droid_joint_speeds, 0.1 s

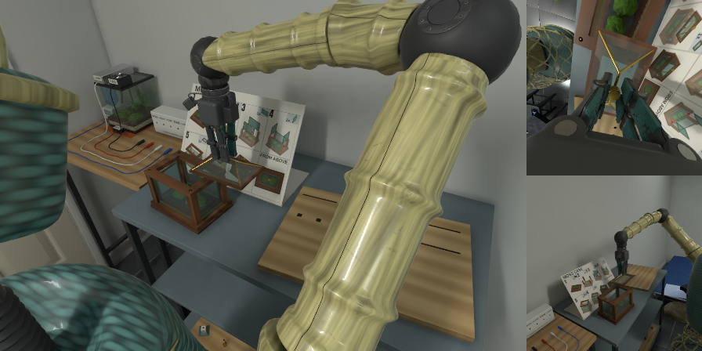R joints 138 18 63 103 -46 -75 -10, 619 70 222, -1 0 -100, 98 -21 -1, 18. Torso joints 458. Camera -18 -289 660, 75 30 -59, 34 -94 -5

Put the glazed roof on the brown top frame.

[-0.06, -0.46, 0.09, -0.39, 0.17, 0.04, 0.27, 1.00, -0.005]
